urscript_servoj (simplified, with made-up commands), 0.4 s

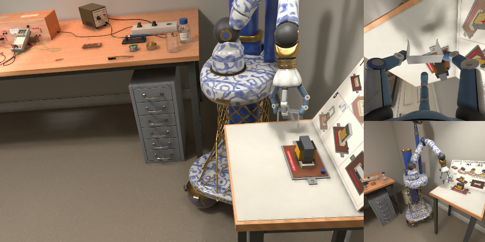R joints 74 -35 111 121 49 36 -55, 370 322 97, 28 13 -95, 43 87 24, 65, tips 0 -45 146, 38 25 146, -26 15 144. Torso joints 504. Base. Camera 1342 491 740, -71 -42 -56, -45 89 -10
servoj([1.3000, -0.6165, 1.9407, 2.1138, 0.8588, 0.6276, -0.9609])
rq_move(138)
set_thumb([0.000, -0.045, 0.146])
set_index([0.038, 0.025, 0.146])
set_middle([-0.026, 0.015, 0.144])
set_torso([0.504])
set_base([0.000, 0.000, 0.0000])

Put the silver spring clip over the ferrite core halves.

servoj([1.3109, -0.8087, 1.7861, 1.8503, 0.7937, 0.9211, -0.4957])
rq_move(164)
set_thumb([0.000, -0.035, 0.145])
set_index([0.030, 0.011, 0.144])
set_base([0.000, 0.000, -0.0001])
